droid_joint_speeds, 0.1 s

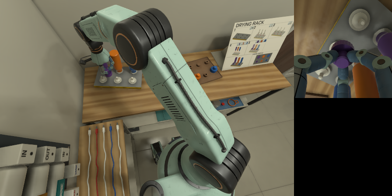R joints -30 45 66 -4 63 45, 533 312 945, -1 0 -100, 97 -22 -1, 16, tips 0 -17 146, 13 8 146, -13 8 146. Torso joints 278. Base. Head -14 64. Camera 32 195 1507, 42 -11 -90, -25 -97 0

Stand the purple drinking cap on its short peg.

[-0.16, 0.63, -1.07, 0.01, 0.45, 0.31, 0.99, 0.000, 0.000, 0.000, 0.000, 0.000, 0.000, 0.000, 0.000, 0.000, 0.000, 0.000, 0.000, 0.00, 0.00, 0.00]
